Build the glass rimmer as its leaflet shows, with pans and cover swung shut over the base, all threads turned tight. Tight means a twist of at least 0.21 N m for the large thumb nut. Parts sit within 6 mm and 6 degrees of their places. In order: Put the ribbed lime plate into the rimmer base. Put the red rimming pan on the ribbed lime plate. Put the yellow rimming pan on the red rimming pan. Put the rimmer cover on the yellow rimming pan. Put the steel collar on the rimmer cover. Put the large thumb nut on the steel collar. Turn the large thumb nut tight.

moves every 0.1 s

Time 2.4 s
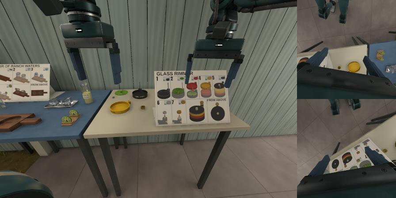C527 R549528328500600500405500530110e577488260 L466522317500600500405500531110e407486275 E517527

hold
R500499500 L500499500
R500495500e500495500 L500495500e500495500
R500489500e500489500 L500489500e500489500
R500484500e500484500 L500485500e500484500
R500481500e500481500 L500481500e500481500
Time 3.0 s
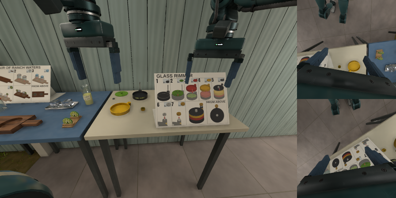C527 R549527328500600500405500530110e576488260 L466522317500600500405500531110e407486275 E517527

R500477500e499479500 L500477500e501479500
R500474500e498479500 L500474500e502478500
R500477500e499480500 L500477500e501479500
R500481500e500480500 L500480500e500480500
R500481500e501480500 L500481500e500480500
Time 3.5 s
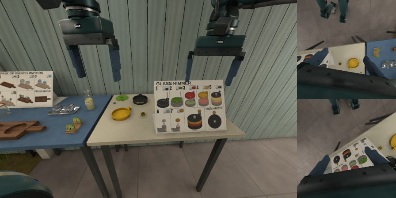C527 R549526328500600500405500530110e576488260 L466520317500600500405500531110e408486275 E517527

R500479500e500480500 L500480500e500480500
R500480500e500480500 L500480500e500480500
R500480500e500480500 L500480500e500480500
R500481500e501480500 L500481500e500480500
R500480500e501480500 L500480500e500480500
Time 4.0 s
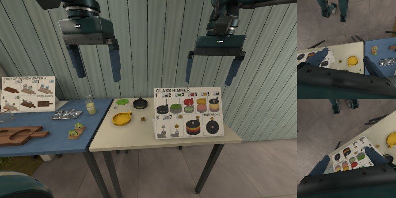C527 R549526328500600500405500530110e576488260 L466520317500600500405500531110e408486275 E517527

R500479500e500479500 L500479500e500479500
R500479500e500479500 L500478500e500479500
R500480500e500479500 L500480500e500479500
R500479500e500479500 L500480500e500479500
R500480500e500479500 L500480500e500479500
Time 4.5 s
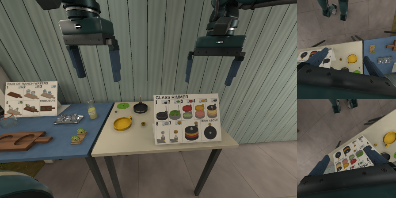C527 R549526328500600500405500530110e576488260 L466521317500600500405500531110e408486275 E517527

R500479500e500479500 L500479500e500479500
R500480500e500479500 L500480500e500479500
R500480500e500480500 L500480500e500480500
R500480500e500480500 L500480500e500480500
R500481500e500480500 L500481500e500480500
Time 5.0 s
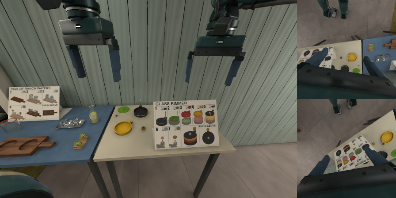C527 R549526328500600500405500530110e576488260 L466521317500600500405500531110e408486275 E517527

R500484500e501480500 L500484500e499481501
R500489500e502483500 L500489500e498485501
R500494500e502491500 L500494500e499492501
hold
hold
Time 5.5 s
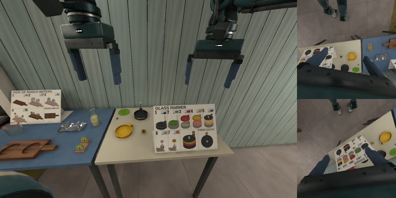C527 R549528328500600500405500530110e577488260 L466522317500600500405500531110e407486275 E517527

hold
B506501497
B517501492
B530502487
B540503483
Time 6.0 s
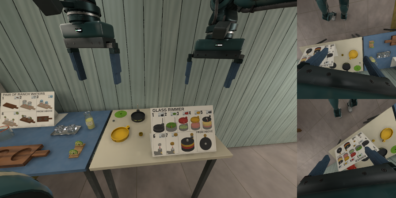C527 R549528328500600501405500530110e576488259 L466522317500600501405500531110e406486273 E517527

B550503478
B556503475
B561504473
B563504472
B563503472
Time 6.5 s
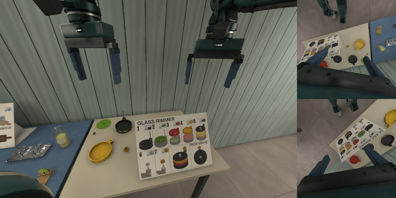C527 R549528328500600500405500530110e576488257 L466522317500600500405500531110e406486270 E517527

B562503472
B556503475
B550503477
B541503482
B530502486
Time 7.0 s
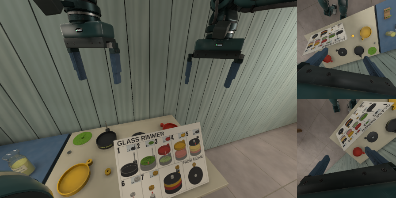C527 R549528328500600500405500530110e576488258 L466522317500600500405500531110e406486272 E517527

B519501491
hold
hold
R499499498
hold
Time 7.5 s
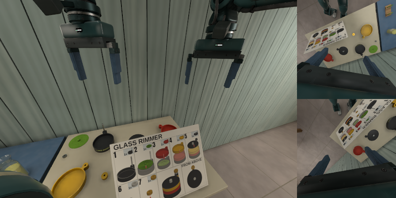C527 R549528328500600501405500530110e577488261 L466522317500600500405500531110e407486275 E517527

hold
hold
hold
hold
E508504
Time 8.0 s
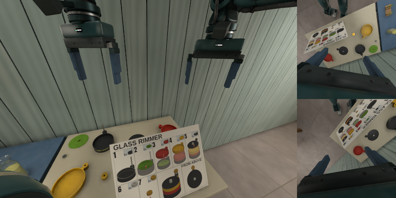C527 R549528328500600500405500530110e577488260 L466522317500600500405500531110e407486275 E517527

E532514
E564528
E592541
E602546
E593542
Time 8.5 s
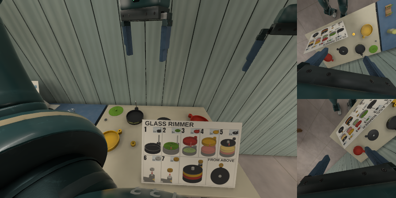C537 R584524303500600500423500564110e584484229 L504518324500600500424500565110e433482308 E540537

E565529
hold
hold
hold
hold
hold
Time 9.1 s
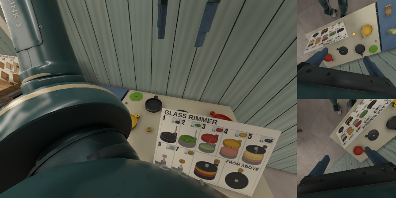C541 R596522288500600500435500576110e583482216 L520516323500600500436500577110e448480319 E550541

hold
L494506503500502500460e495508508
L487514506500505501460e488515513
L476525512499510501460
L468535517499514501460
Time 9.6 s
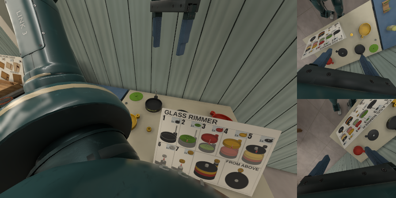C541 R596522288500600500435500576110e583482216 L513524327500600499445500584083e442486324 E550541

L463541520499517502460
L462543522499520502460
L462544524499521502464
L463544526499521503500e471549509
L464542527500521503500e473545502
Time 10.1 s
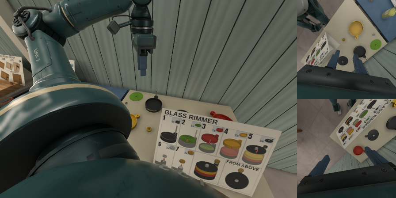C541 R596522288500600500435500576110e583482216 L493548340496600499480500598038e425513333 E550541

L466540527500521503500e479554504
L477529520500516502500e492549507
L487517513500510502500e498529504
L491511509500506502500e495510498
L492509508501505502500e492495493
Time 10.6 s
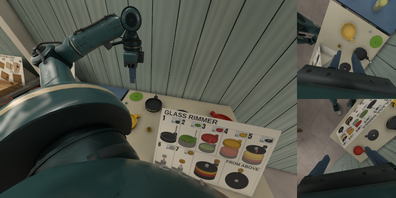C541 R596522288500600500435500576110e583482216 L483560349493600500504501600033e419533335 E550541

L491509509501506501500
L491511509500506501500
L492510508500505501500e491483488
L492510509500506501500e493483489
L486519518500511501500
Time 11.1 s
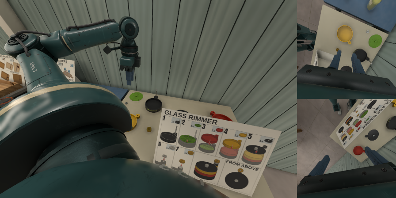C541 R596522288500600500435500576110e583482216 L479567354491600501516500599033e414525329 E550541

L479532531501519501500
L477538540501523502500
L478538545501524503500
L483537548501524503500
L488535550501524502500
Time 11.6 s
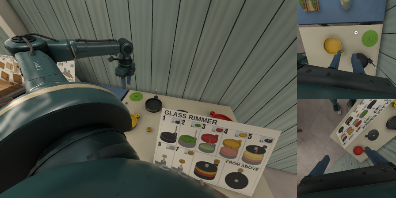C541 R596522288500600500435500576110e583482216 L468587378489599506556501583033e414525329 E550541

L494533552502524502500
L499532554502523502500
L505533553502522501500
L509535552502522501500
L512538547502520501500
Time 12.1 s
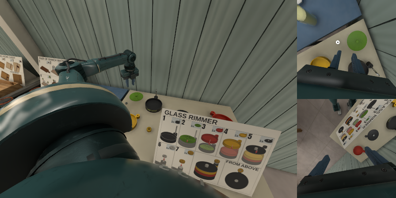C541 R596522288500600500435500576110e583482216 L470605406491599513585500552033e425548340 E550541

L513543541502519501500
L512549532502518501500
L509552521502516501500
L506544512502512500500
L503531505502507500500
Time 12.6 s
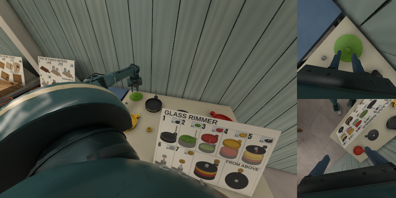C541 R596522288500600500435500576110e583482216 L474629420494598518596501527033e441565344 E550541

L502517501501503500500
hold
hold
hold
L502505503
L504512507
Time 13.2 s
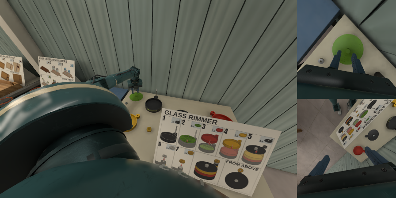C541 R596522288500600500435500576110e583482216 L475633420495598519597500525033e443567344 E550541

L504518506
L502521503
L500517501
L500511500
L500505500
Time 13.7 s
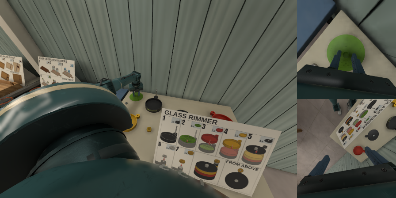C541 R596522288500600500435500576110e583482216 L476642422495598519597500525033e450571344 E550541

hold
hold
L500499500500501500467
hold
L500500500
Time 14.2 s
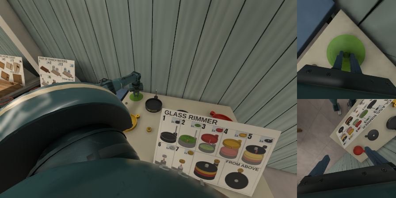C541 R596522288500600500435500576110e583482216 L476642422495598519597500524018e450571344 E550541

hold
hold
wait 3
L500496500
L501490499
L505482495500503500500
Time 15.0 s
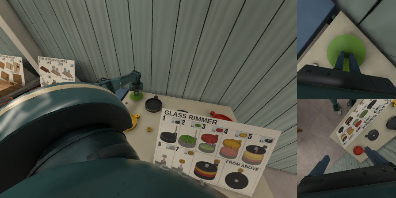C541 R596522288500600500435500576110e583482216 L476639422495598519597500524016e449570344 E550541

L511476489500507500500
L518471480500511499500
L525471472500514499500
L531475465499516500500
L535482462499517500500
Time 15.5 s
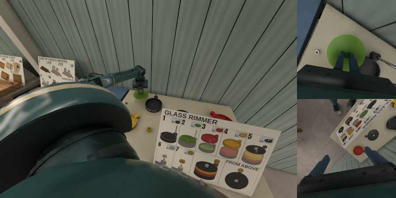C541 R596522288500600500435500576110e583482216 L489625407500598520600500500016e437564343 E550541

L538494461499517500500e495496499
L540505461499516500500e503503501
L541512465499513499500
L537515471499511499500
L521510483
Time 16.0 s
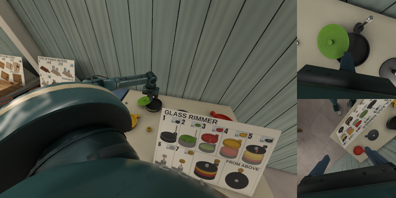C541 R596522288500600500435500576110e583482216 L509628388505598519597500475000e439566343 E550541

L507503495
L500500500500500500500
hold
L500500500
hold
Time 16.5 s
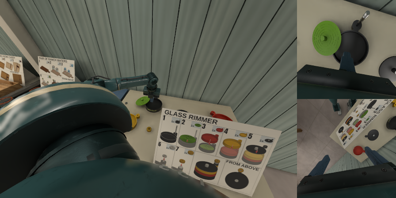C541 R596522288500600500435500576110e583482216 L509628388505598519597500474000e440567343 E550541

hold
L493497504499500497533
L484493509497500493500
L473491514495500489500
L467493517494500486500
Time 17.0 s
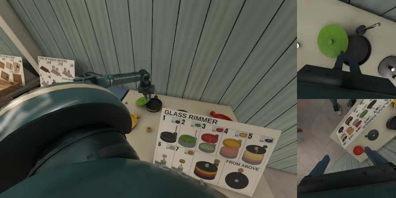C541 R596522288500600500435500576110e583482216 L501625393517598514596487475023e433562342 E550541

L465497519493500485500
L465501520493500485500
L472504516495500488500
L481504511497500491500
L490503506
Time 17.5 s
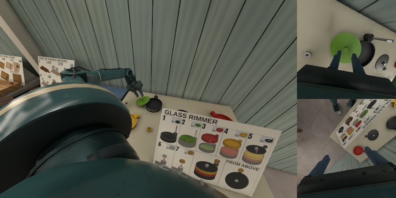C541 R596522288500600500435500576110e583482216 L486626401538592505590464477033e425554339 E550541

hold
L500500499500500500500
L500500499
hold
hold
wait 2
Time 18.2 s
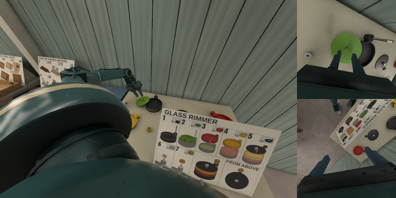C541 R596522288500600500435500576110e583482216 L486626401538592505590464477033e425554339 E550541

L501501499
hold
hold
hold
L502503502
L505507503
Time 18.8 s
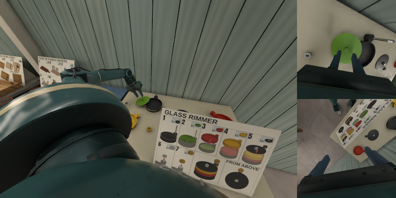C541 R596522288500600500435500576110e583482216 L487627401538592505590464477033e426555339 E550541

L507513503
L508518502
L507517500
L505514498
L503510498
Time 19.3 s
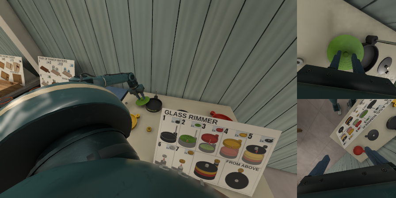C541 R596522288500600500435500576110e583482216 L490635402538592505590464477033e429562339 E550541

L502506499
hold
L500501500
L500500500500500500467
hold
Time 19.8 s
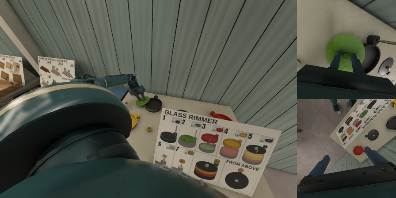C541 R596522288500600500435500576110e583482216 L491637402538592505590464477028e430563339 E550541

hold
hold
hold
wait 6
L499499500
hold
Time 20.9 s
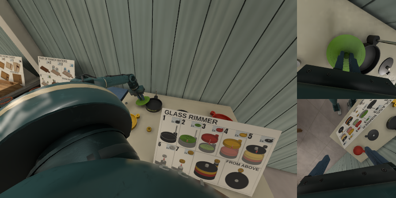C541 R596522288500600500435500576110e583482216 L491636402538592505590464477016e430563339 E550541

hold
hold
L500495500501500502500
L501489500502500504500
L507484496503500509500
L514483490505500513500
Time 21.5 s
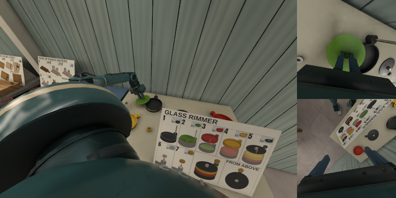C541 R596522288500600500435500576110e583482216 L492632401532595507593471476016e430561340 E550541

L523487484506500515500
L532492478507500516500
L536498475506500514500
L534502476505500510500
L526504481503500505500
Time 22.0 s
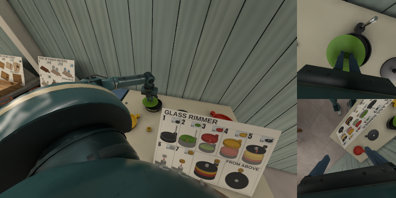C541 R596522288500600500435500576110e583482216 L508629389506598519597499474016e439566343 E550541

L516505488
L508504494499500500500
hold
hold
hold
